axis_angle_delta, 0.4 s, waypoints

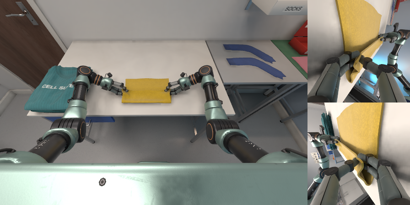R 568 -83 831, -7 85 -53, 4 -52 -85, 0, tips 0 -7 143, 12 5 145, -12 8 145. L 567 173 830, -7 -85 -53, -4 -53 85, 0, tips 0 6 143, 12 -6 145, -12 -9 146. Base. Head 0 58. Camera 123 0 1409, 53 0 -85, 0 -100 0

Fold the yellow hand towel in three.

right position: 0.1 0.3 0.2; gripper: 0.1; thumb: 0.0 -0.4 0.2; index: 0.0 0.6 0.2; middle: 0.0 0.3 0.1
left position: 0.1 -0.3 0.3; rotation: 0.30 -0.95 0.08 0.1; gripper: 0.1; thumb: 0.0 0.6 0.2; index: 0.0 -0.5 0.2; middle: 0.0 -0.2 0.0
base: 0.0 0.0 0.0
